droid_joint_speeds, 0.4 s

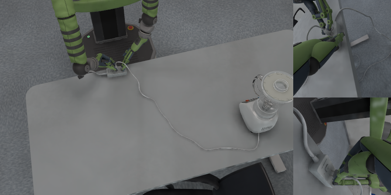R joints -12 61 -23 94 42 73 139, 541 -66 800, 11 72 -69, -99 10 -5, 4, tips 17 27 147, 14 56 143, 6 36 67. L joints -27 50 -22 128 -45 -21 -21, 507 101 776, 18 24 -95, -30 94 18, 31, tips 63 -122 85, 27 -162 112, 4 -174 119. Torso joints 483. Camera 1516 -144 2149, -48 12 -87, 26 97 -1

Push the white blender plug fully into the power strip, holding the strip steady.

[0.02, 0.05, 0.01, -0.04, 0.01, -0.01, -0.01, 1.00, -0.002, -0.007, 0.002, 0.000, 0.005, 0.002, 0.000, 0.000, 0.000, 0.00, 0.00, 0.00, 0.00, 0.00, 0.00, 0.00, 0.77, 0.000, 0.000, 0.000, 0.000, 0.000, 0.000, 0.000, 0.000, 0.000, 0.000]
